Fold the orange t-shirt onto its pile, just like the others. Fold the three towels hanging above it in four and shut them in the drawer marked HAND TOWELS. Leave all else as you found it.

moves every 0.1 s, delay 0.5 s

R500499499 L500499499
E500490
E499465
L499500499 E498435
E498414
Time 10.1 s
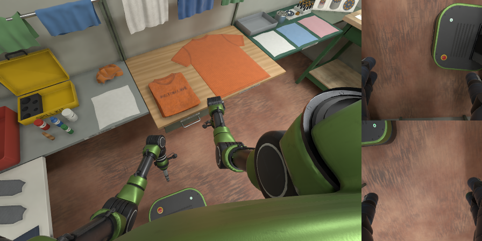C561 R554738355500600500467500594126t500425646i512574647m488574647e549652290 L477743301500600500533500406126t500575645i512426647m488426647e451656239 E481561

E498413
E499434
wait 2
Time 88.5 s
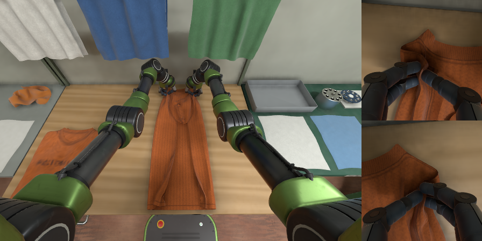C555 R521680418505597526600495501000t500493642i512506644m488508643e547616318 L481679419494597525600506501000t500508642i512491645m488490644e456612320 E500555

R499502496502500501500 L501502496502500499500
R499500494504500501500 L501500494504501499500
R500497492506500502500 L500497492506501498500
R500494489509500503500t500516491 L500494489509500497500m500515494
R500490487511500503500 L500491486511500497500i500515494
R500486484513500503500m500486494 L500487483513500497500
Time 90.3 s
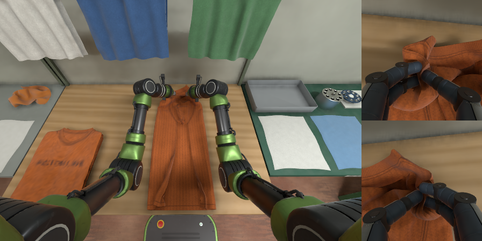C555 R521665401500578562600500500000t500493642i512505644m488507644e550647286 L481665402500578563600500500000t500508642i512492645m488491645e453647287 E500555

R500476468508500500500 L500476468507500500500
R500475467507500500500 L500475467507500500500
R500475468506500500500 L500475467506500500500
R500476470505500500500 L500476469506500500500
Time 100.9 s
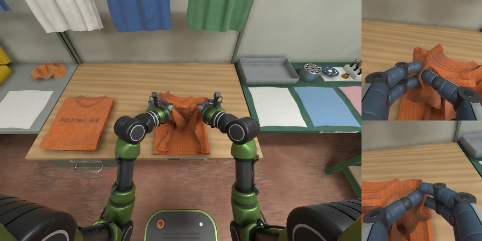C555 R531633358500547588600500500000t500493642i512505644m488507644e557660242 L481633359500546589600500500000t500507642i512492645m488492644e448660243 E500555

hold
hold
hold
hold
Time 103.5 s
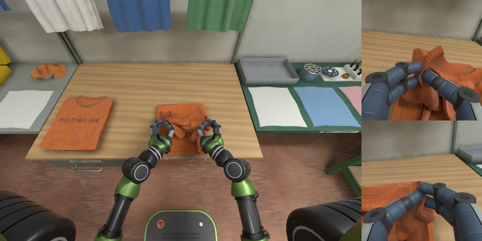C555 R532650343500519598600500500000t500493642i512505644m488507644e563654205 L482650342500520598600500500000t500507642i512492645m488492644e435654208 E500555

R501519489509500500500 L501520488509500500500
R501520489509500500500 L500520489509500500500
R501520490510500500500 L500519489509500500500
R501519491510500500500 L499518490510499500500
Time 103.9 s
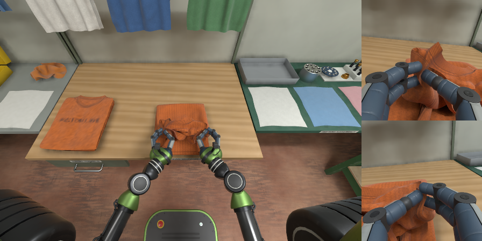C555 R532658338499506600600500501000t500493642i512505643m488507644e565650197 L482658336500507600600500500000t500507642i512492645m488492644e431651201 E500555

R501516492508500500500 L499516492509499500500
R501513494506501500500 L499513494507499500500
R501509496505501500500 L499509496505500500500
R500506497 L500506497
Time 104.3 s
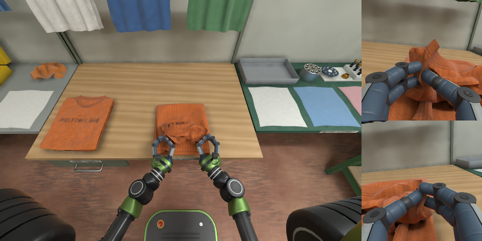C555 R532664334499497600600500501000t500493642i512505643m488507644e565649195 L482665332500497600600500500000t500507642i512492645m488492644e428650200 E500555

hold
hold
R500500500
hold
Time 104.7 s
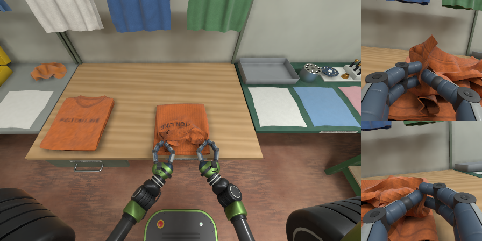C555 R533671331499486599600500501000t500493642i512505643m488507644e565649196 L482671329500486599600500500000t500507642i512492645m488492644e427650202 E500555

hold
hold
hold
R500500501 L500500500
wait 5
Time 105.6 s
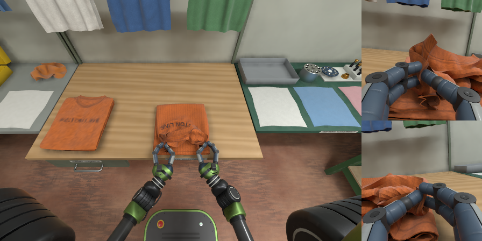C555 R533673330500483599600500500000t500493642i512505643m488507644e566650197 L482673328500483598600500500000t500507642i512492645m488492644e427651202 E500555

Rt500516492i500489495 Lt500484491
Rt500511495i500494497m500491496 Lt500489495i500510496m500510496
Rt500500501i500503501m500501500 Lt500500501i500501500m500501500
Rt500492503i500509503m500507502 Lt500508503i500494502m500494502
Rt500491503i500510503m500508502 Lt500509503i500493502m500494502
Rt500490503m500507502 Lt500509503i500493502m500493502
Rt500493501i500506501m500506501 Lt500507502i500494501m500494501
R500500499t500495500i500505500m500505500 Lt500505500i500495500m500495500
R500500498t500496500i500504500m500504500 L500500499
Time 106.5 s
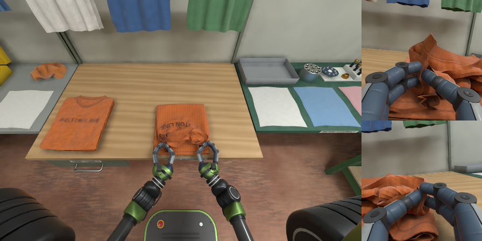C555 R533673330500483599600500500000t500493642i512507644m488508645e566650197 L482673328500483598600500500000t500508643i512492645m488491645e427651202 E500555

R500500496499499500500t500494500i500507500m500506500 L500500497499499501500t500506500i500493500m500494500
R500500494498499500500t500496500i500505500 L500500494497499501500t500503500i500496500m500497500
R500499492496500500500t500492500i500509500m500508500 L501500492496500500500t500508500i500491500m500491500
R500499490495500500500 L500499490495500500500
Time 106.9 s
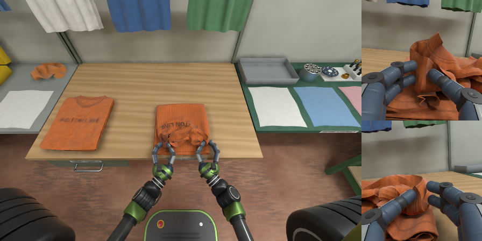C555 R533673330500483599600500500017t500482645i512516647m488516647e566650197 L482673328500483599600500500017t500518646i512484647m488484647e427651202 E500555

R500497486494500500500 L500498486494500500500
R501497481492500500500i500502500 L500496481492500500500
R500495477490500500500m500501500 L499495479491501500500
R500493476489500500500 L498496485493501500500
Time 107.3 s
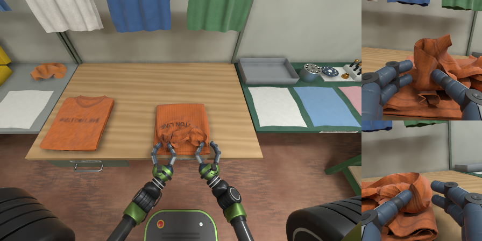C555 R533673329499484599600500501028t500477645i512522647m488522647e565649196 L482673327499485599600500501027t500523646i512478647m488479647e426650202 E500555

R500494483492500500500
L500499499
hold
hold
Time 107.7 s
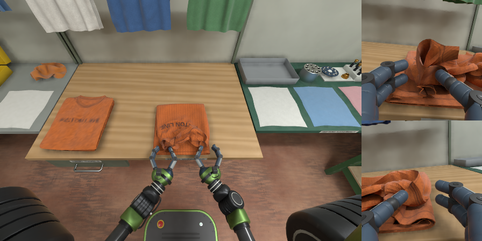C555 R533672324499491600600500501039t500471645i512528647m488527647e568646191 L482673323500491600600500501039t500528646i512472647m488472647e421647199 E500555

L500500500
hold
hold
hold
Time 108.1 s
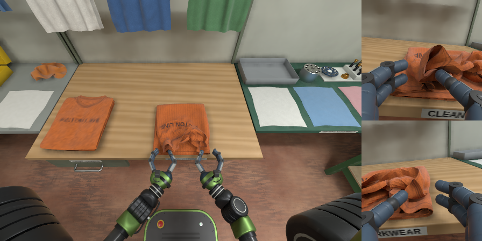C555 R533671318499502600600500501039t500471645i512528647m488527647e573641185 L482672319500498600600500500039t500529646i512472647m488472647e416645198 E500555

hold
hold
R500497500e500497500 L500497500e499497500
R500492500e500491500 L500492500e499492500
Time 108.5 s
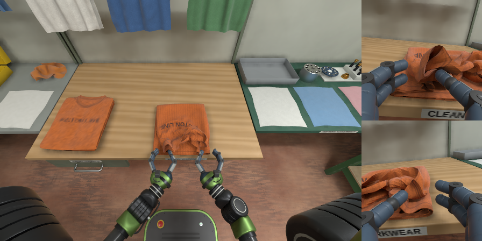C555 R533671318499502600600500501039t500471645i512528647m488527647e573641184 L482672319500498600600500500039t500529646i512472647m488472647e416645197 E500555

R500485500e500484500 L500485500e499485500
R500479500e500478500 L500478500e500479500
R500473500e500475499 L500472500e499475500
R500469500e501473498 L500469500e499474499
R500470500e500474499 L500471500e499474499
R500473500e500474499 L500473500e500475500
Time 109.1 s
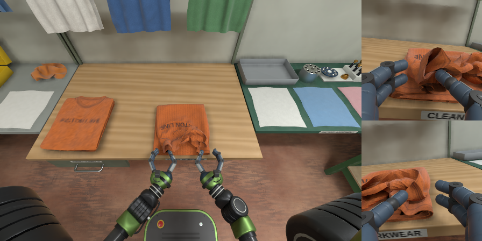C555 R533671318499502600600500501039t500471645i512528647m488527647e573642185 L482671319500498600600500500039t500529646i512472647m488472647e416645197 E500555

R500475500e500475500 L500475501e500475500
R500475500e500475500 L500474501e500475500
R500475501e500475500 L500476501e500475500
R500475501e500475500 L500475500e499475500
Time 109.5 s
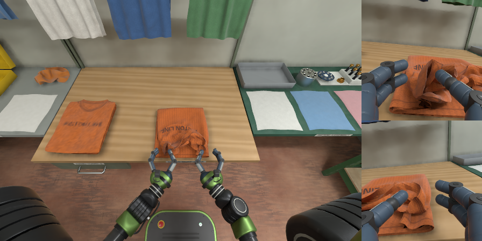C555 R533670318499502600600500501039t500471645i512528647m488527647e573641184 L482670319500498600600500500039t500529646i512472647m488472647e416645197 E500555

R500475500e500475500 L500475500e499475500
R500475500e500475499 L500474500e499475500
R500475500e500475499 L500475500e499475500
R500475500e500475500 L500476500e500475500
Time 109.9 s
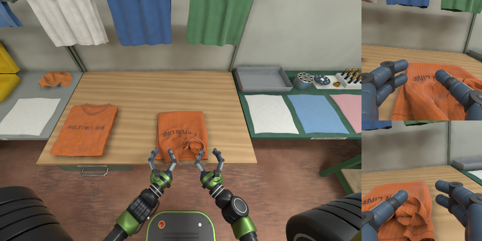C555 R533669318499502600600500501039t500471645i512528647m488527647e573642184 L482670319500498600600500500039t500529646i512472647m488472647e416646197 E500555

R500475500e500475500 L500476500e500475500
R500476500e500475500 L500476500e500475500
R501475500e499475500 L500475500e500475500
R500476500e499475500 L500475500e500475500
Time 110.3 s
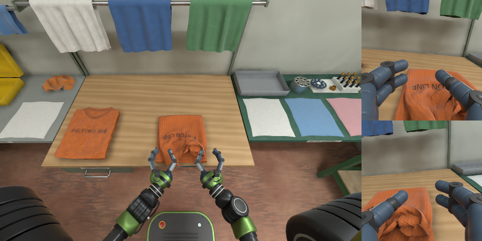C555 R533669318499502600600500501039t500471645i512528647m488527647e573642184 L482670319500498600600500500039t500529646i512472647m488472647e416646197 E500555

R500478501e500476501 L500478500e500476501
R500484501e500479502 L500484501e501478502
R500491500 L500491501
hold
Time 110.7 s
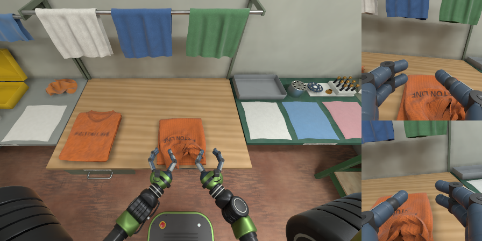C555 R533669318499502600600500501039t500471645i512528647m488527647e573642184 L482670319500498600600500500039t500529646i512472647m488472647e416646197 E500555

R500499500
hold
hold
hold
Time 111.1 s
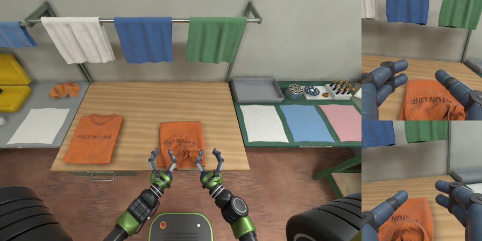C555 R533670318499502600600500501039t500471645i512528647m488527647e573641185 L482671319500498600600500500039t500529646i512472647m488472647e416645197 E500555

hold
B504502502
B512508508
B523516516
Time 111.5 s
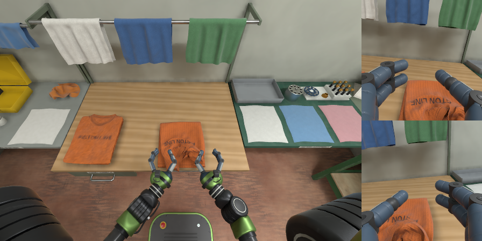C555 R533671318499502600600500501039t500471645i512528647m488527647e573641185 L482672319500498600600500500039t500529646i512472647m488472647e416645197 E500555

B533523523
R496501506499500499500 B541528528
B547533532
B550536535
B551536536
